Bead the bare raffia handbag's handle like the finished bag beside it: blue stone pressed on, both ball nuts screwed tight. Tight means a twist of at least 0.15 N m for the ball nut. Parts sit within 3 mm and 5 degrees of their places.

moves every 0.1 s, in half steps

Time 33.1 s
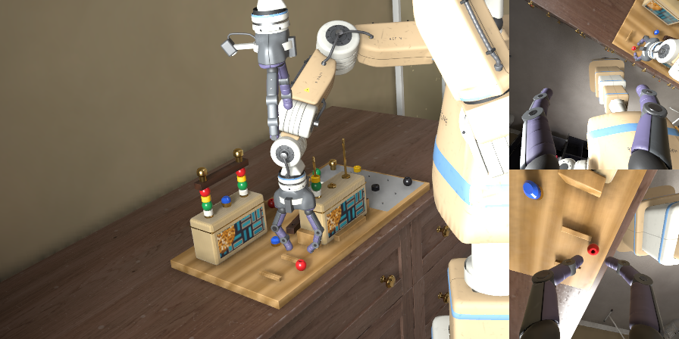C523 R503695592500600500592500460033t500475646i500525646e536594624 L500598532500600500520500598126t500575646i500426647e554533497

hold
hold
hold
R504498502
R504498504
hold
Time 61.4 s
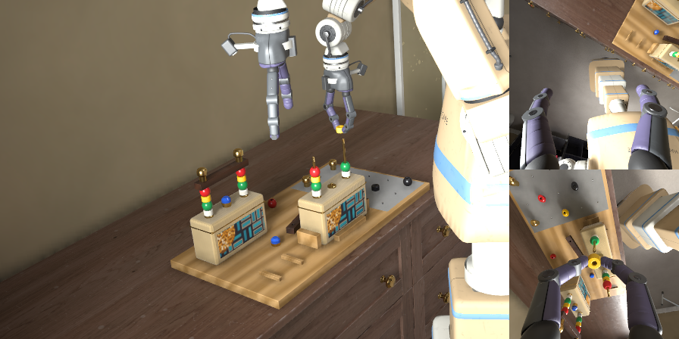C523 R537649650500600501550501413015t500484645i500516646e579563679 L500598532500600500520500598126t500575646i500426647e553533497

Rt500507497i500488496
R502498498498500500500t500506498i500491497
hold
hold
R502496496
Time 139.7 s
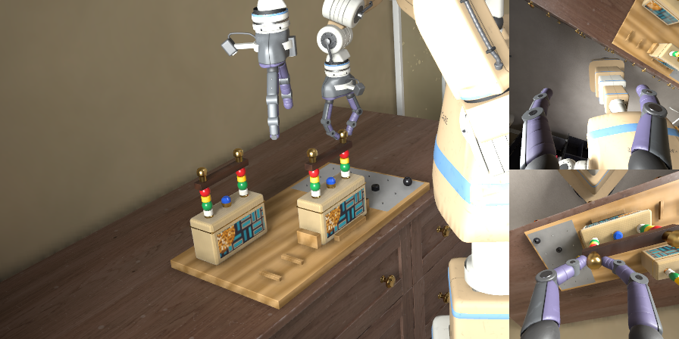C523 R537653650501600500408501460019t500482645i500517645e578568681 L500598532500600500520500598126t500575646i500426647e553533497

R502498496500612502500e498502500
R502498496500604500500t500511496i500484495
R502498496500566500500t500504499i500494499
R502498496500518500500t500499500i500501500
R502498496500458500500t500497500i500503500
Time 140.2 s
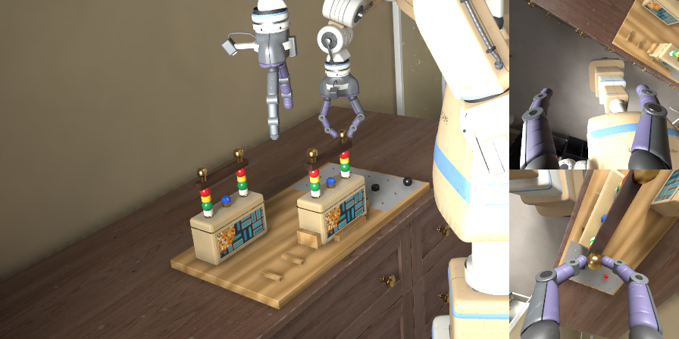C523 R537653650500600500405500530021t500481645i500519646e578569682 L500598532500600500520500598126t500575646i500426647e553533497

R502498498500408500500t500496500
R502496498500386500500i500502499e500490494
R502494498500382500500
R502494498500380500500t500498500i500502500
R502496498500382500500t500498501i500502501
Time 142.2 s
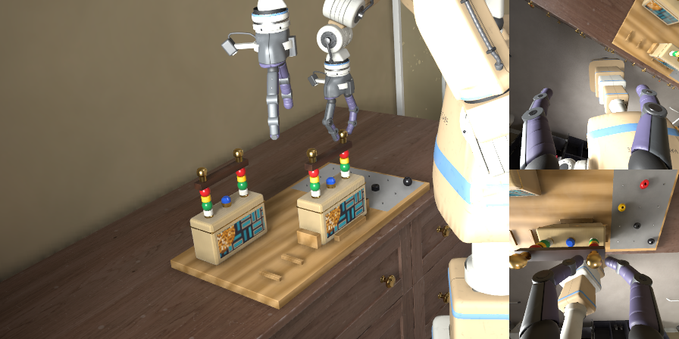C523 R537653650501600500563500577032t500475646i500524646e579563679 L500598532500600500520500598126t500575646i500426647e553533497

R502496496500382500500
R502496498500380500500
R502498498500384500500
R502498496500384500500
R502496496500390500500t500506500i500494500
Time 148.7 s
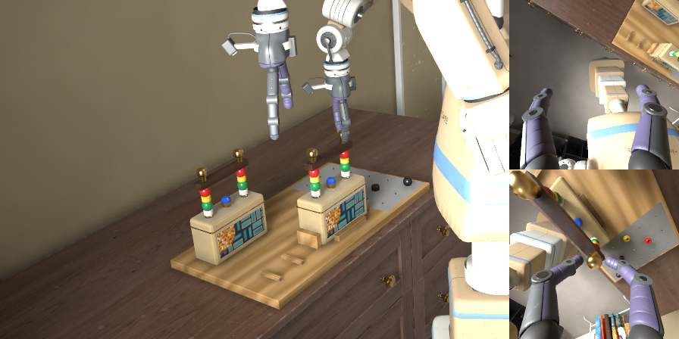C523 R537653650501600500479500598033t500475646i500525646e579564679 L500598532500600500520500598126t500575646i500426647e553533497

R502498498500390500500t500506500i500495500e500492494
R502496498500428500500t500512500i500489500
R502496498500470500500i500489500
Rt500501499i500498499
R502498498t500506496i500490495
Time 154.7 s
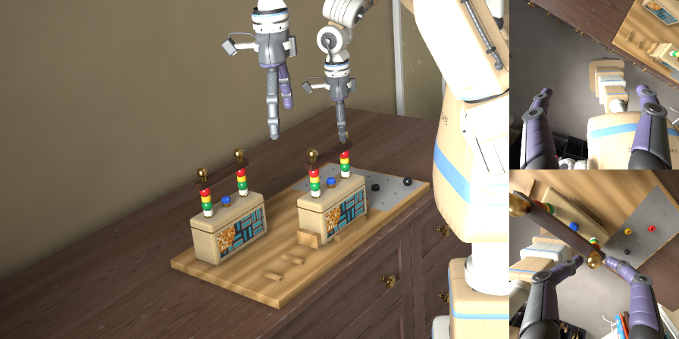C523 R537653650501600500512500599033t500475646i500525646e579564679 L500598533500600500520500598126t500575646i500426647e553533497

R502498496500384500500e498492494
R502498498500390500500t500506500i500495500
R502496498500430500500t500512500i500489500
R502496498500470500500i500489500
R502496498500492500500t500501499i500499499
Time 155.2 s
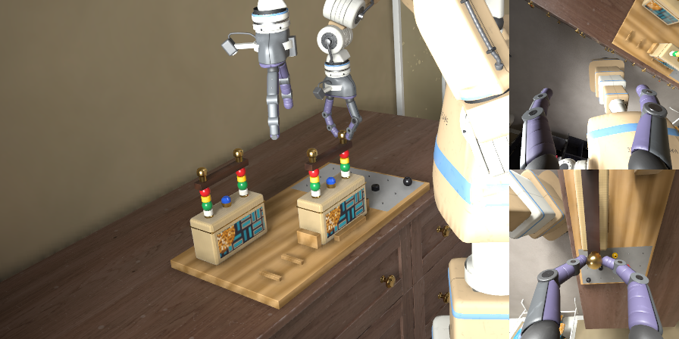C523 R537653650500600500432500573021t500481647i500519647e579563678 L500598532500600500520500598126t500575646i500426647e553533497

Rt500506496i500491495
Rt500512494i500482492
Rt500515493i500479491
R502496496500508500500t500516494i500479492
R502496496500550500500
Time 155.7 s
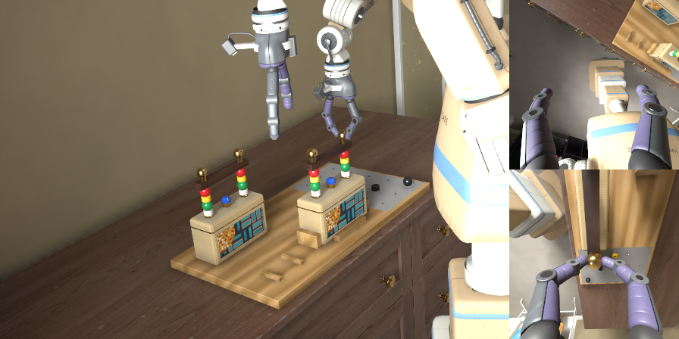C523 R537653650501600500431500572019t500482645i500518645e579563678 L500598533500600500520500598126t500575646i500426647e553533497

R502496498500594500500e498502502
R502496498500612500500i500478491
R502496498500616500500
R502496498500618500500
R502496498502616500500e496502500
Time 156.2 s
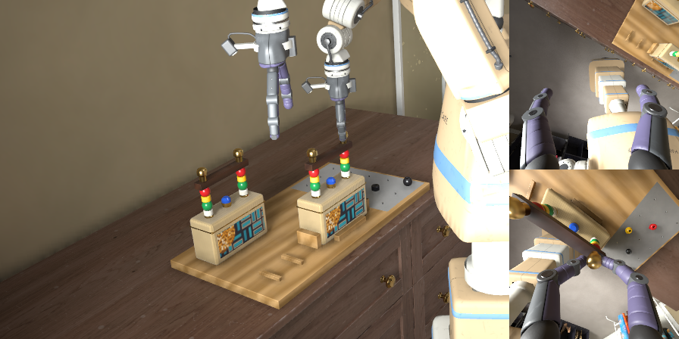C523 R537653650501600499525501597019t500482646i500518646e579565680 L500598532500600500520500598126t500575646i500426647e553533497

R502496498502618500500
R502496498502616500500
R502496498500618500500e498504500
R502496498500620500500
R502496496502618500500
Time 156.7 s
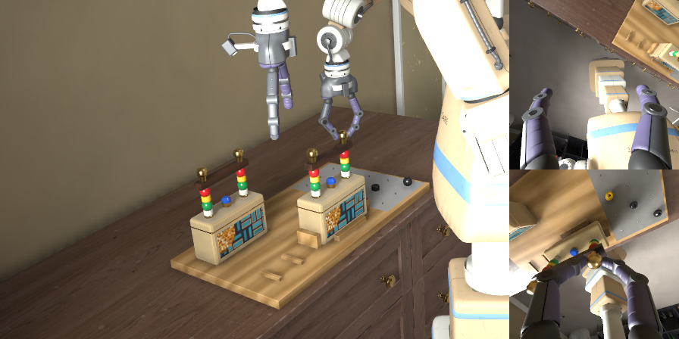C523 R537653650500600499598500521019t500482646i500518646e579566680 L500598532500600500520500598126t500575646i500426647e553533497

R502496496502620500500
R502496498500620500500e498502500
R502496496500616500500
R502496496500618500500
R502496496500618500500
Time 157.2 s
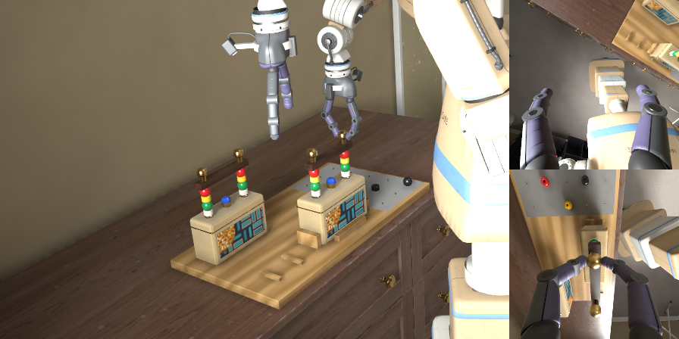C523 R537653650500600500561500421019t500482646i500518646e579568681 L500598532500600500520500598126t500575646i500426647e553533497

R502496496500616500500e496502500
R502496496500618500500
R502496496500620500500
R502496496500620500500e496502498
R502496496500620500500e500486492
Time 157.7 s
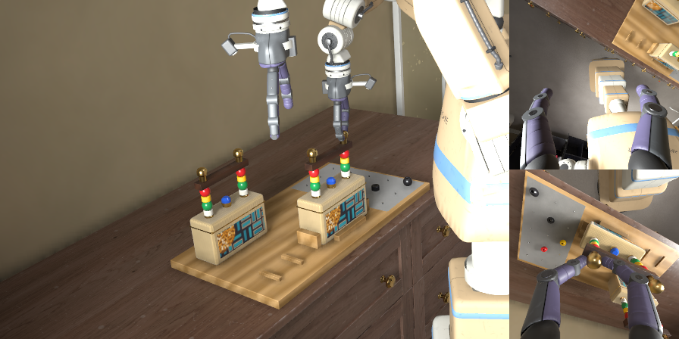C523 R537653650500600500467500406019t500482646i500518646e578569682 L500598532500600500520500598126t500575646i500426647e553533497

R502496496500618500500
R502496496500616500500e496500498
R500496498500620500500
R500496498500620500500
R502496498500612500500t500512495i500484494e498504500
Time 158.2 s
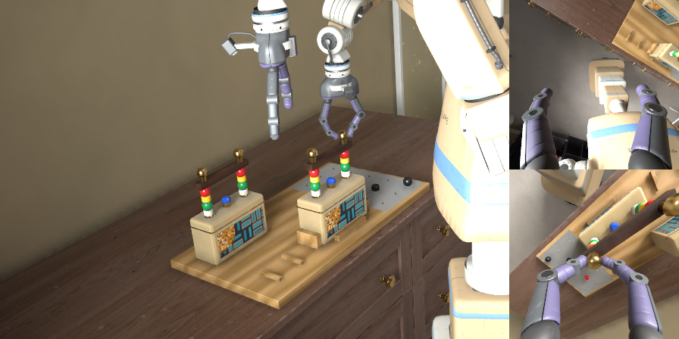C523 R537653650500600500400500498019t500482646i500518646e578569681 L500598532500600500520500598126t500575646i500426647e553533497

R502496496500572500500t500504499i500494499
R502496496500522500500t500499500i500501500
R502496496500458500500t500497500i500503500
R502498496500408500500t500496500i500504500
R502498498500388500500e498494496
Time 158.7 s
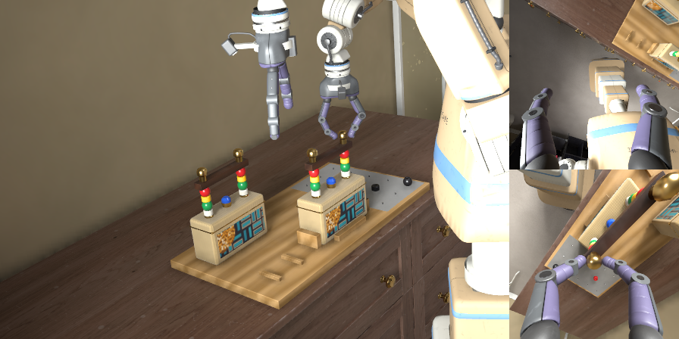C523 R537653650501600500400501496025t500479646i500521646e578568681 L500598532500600500520500598126t500575646i500426647e553533497

R502498498500382500500t500497500i500502500
R502496498500382502500t500498500i500502500
R502496498500382502500e500494496
R502496498500380500500t500499500
R502496498502380500500i500501500
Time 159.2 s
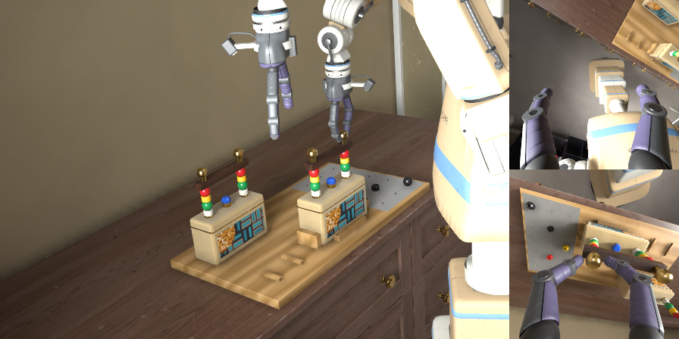C523 R537653650500600500460500409031t500476646i500524646e579567681 L500598533500600500520500598126t500575646i500426647e553533497

R502498498502382500500e498492494
R502498498500380500500
R502496496500382500500
R502496498500384500500e498494496
R502496498500382500500
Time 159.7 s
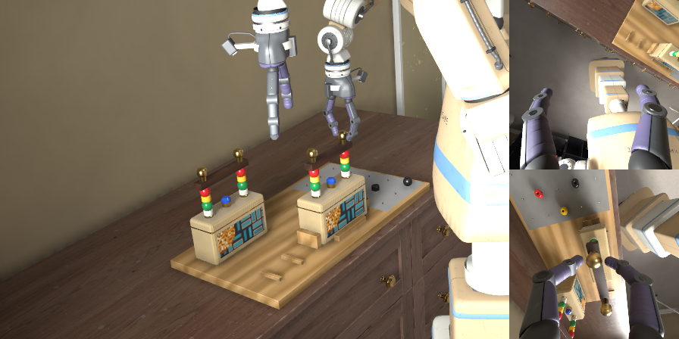C523 R537653650500600500564500423032t500475646i500524646e579565680 L500598533500600500520500598126t500575646i500426647e553533497

R502498498500382500500
R502498496500382500500e498494494
R502496496500382502500
R502496498500382502500
R502496498500380500500
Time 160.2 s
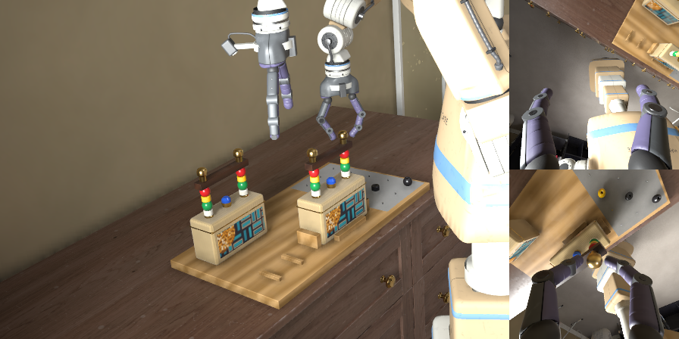C523 R537653650500600499597500524032t500475646i500524646e580564679 L500598532500600500520500598126t500575646i500426647e553534497

R502498498500384500500
R502498496500382500500
R502496498500382500500
R502496498500384500500
R502496498500380502500
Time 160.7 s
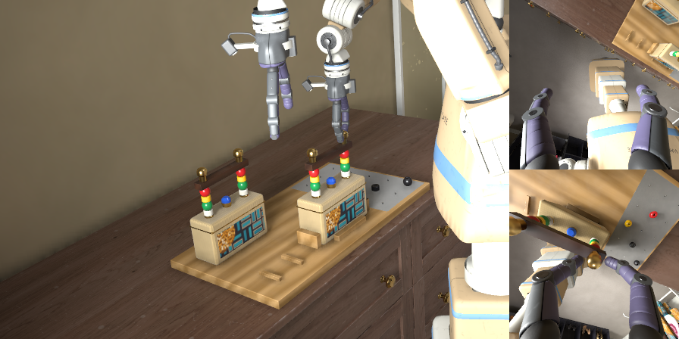C523 R537653650501600500522500597032t500475646i500524646e579564679 L500598532500600500520500598126t500575646i500426647e553534497

R502498496500382502500
R502498496500380500500
R502498498500388500500t500506500i500495500e494506502
R502496498500430500500t500512500i500489500
R502496498500470500500i500489500
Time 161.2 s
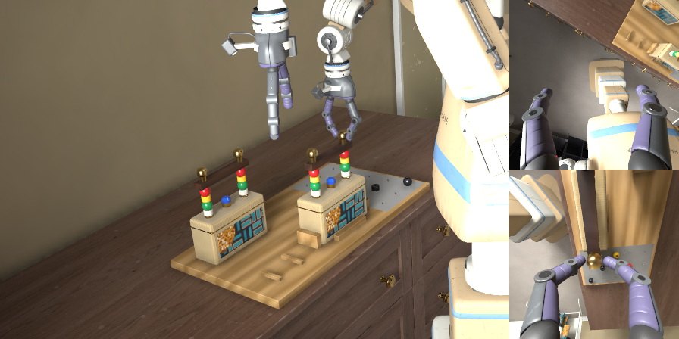C523 R537653650500600500435500576027t500478646i500522646e579564679 L500598532500600500520500598126t500575646i500426647e553533497

Rt500503499i500496499
Rt500508495i500488494
Rt500514493i500479490
Rt500515493i500478490
R502496498500508500500t500519491i500474487
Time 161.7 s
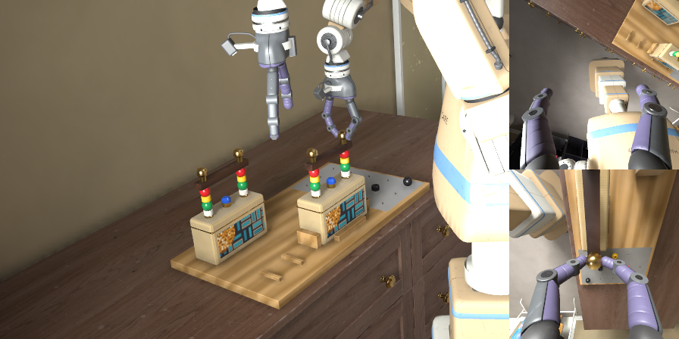C523 R537653650500600500431501572019t500482646i500518646e579564679 L500598533500600500520500598126t500575646i500426647e553533497

R502496498502548500500t500531483i500458473
R502496498502592500500t500538475i500450461
R502496498500612500500i500450460
R502494498500616500500t500539474i500449459e500504502
R502494498500620500500
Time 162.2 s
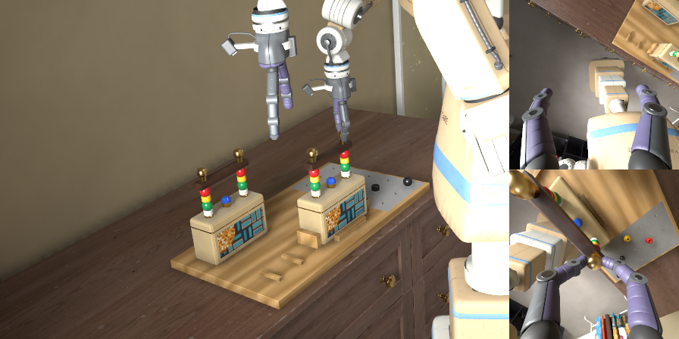C523 R537654650501600500502500600017t500483645i500517645e579566680 L500598533500600500520500598126t500575646i500426647e553533497

R502494498502618500500t500538475
R502494498502618500500
R502494498500614502500e500502502
R504494496500618502500
R504494496500618500500
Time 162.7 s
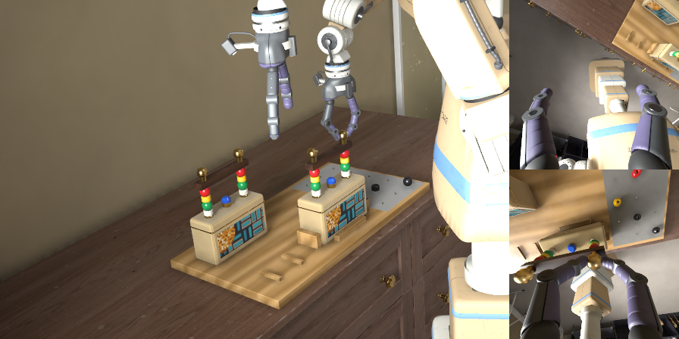C523 R537654651500600500590500544017t500483645i500517645e579568681 L500597533500600500520500598126t500575646i500426647e553533497

R502494496500620500500e496502498
R502494498500616500500
R502494496500616500500
R502494496500618500500
R502496496500618500500e496498498
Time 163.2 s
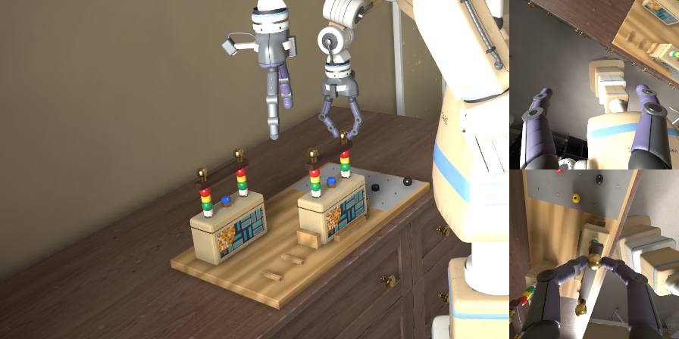C523 R537654651500600500580500440017t500483645i500517645e579570682 L500598533500600500520500598126t500575646i500426647e553533497

R502496496500612500500e500484492
R502494496500588500500
R502494496500560500500
R502496498500546500500
R502496498500542500500
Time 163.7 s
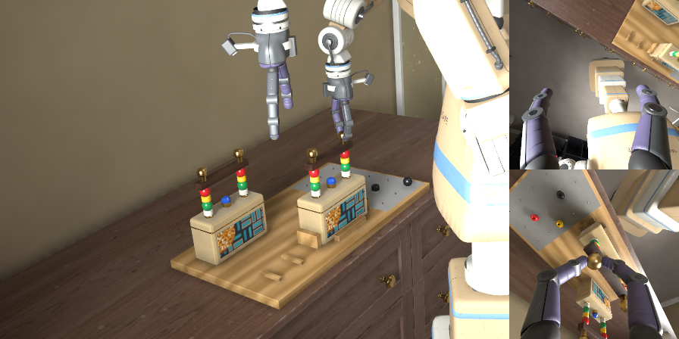C523 R538654650500600500522500403017t500484645i500517645e579568681 L500598532500600500520500598126t500575646i500426647e553533497

R502494498500542500500
R502494496502542500500e496494494
R502496496502542500500
R500494496500540500500
R500494498500530500500
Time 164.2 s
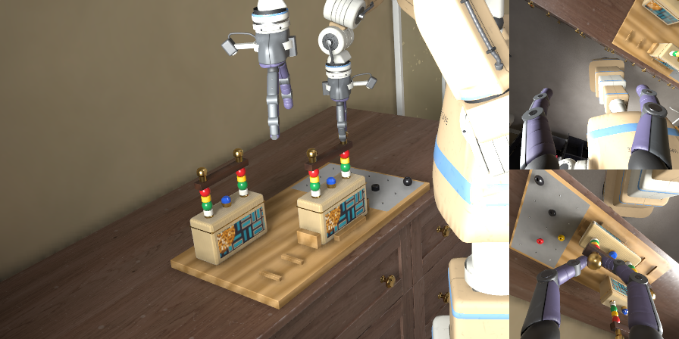C523 R538654650500600500479500402017t500483645i500517645e578568681 L500598532500600500520500598126t500575646i500426647e553533497

R502496498500520500500
R502496498500516500500
R502494496500514500500
R502494496500514500500
R502496498500516500500
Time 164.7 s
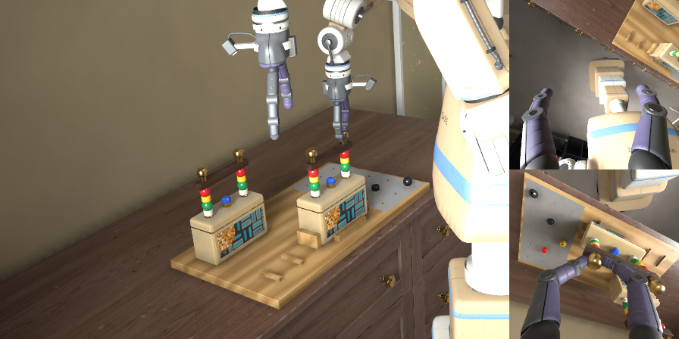C523 R538654650500600500464500407017t500484645i500517645e578569681 L500598532500600500520500598126t500575646i500426647e553533497

R502496498500526500500
R502494498502536500500
R500494496502542500500
R500494496500542500500e498496498
R502494498500542500500
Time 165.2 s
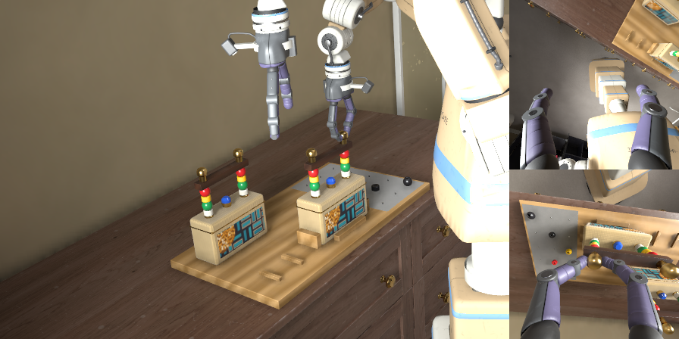C523 R538654650500600500436500423017t500483645i500517645e578569681 L500598532500600500520500598126t500575646i500426647e553533497

R502496498500542500500
R502496496500542500500
R500494496500542500500
R500494498502542500500e498492496
R502496498502540500500e502482492
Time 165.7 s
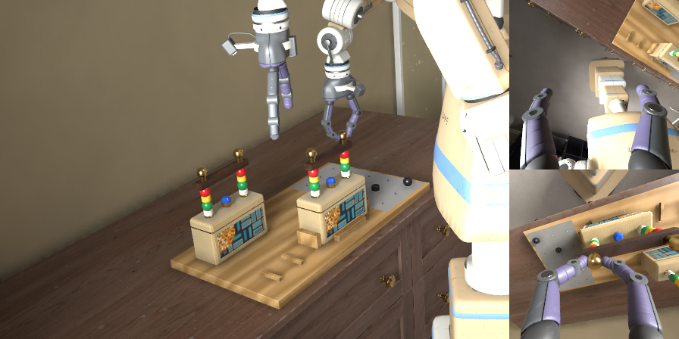C523 R537654650500600500411500454017t500483645i500517645e578569681 L500598533500600500520500598126t500575646i500426647e553533497

R502496496500532500500
R502494496500520500500
R502494498500516500500
R502496498500514500500
R502494498500514500500
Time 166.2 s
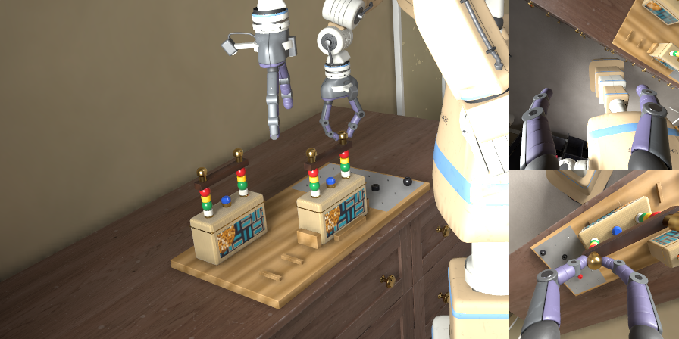C523 R538654650500600500404500473017t500483645i500517645e578568681 L500598533500600500520500598126t500575646i500426647e553533497

R502494498500516500500
R502496498500526500500
R502494496502536500500
R500494498502542500500e496496496
R500494498500544500500
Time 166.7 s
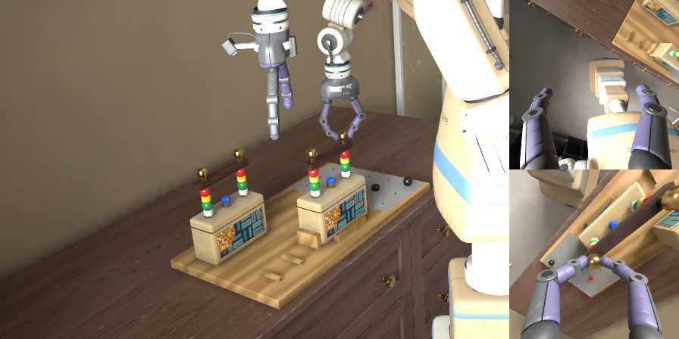C523 R538654650501600500400501500017t500483645i500517645e578568681 L500598532500600500520500598126t500575646i500426647e553533497

R500494498500542502500
R502496498500538500500
R502496498500500500500
hold
R502496496
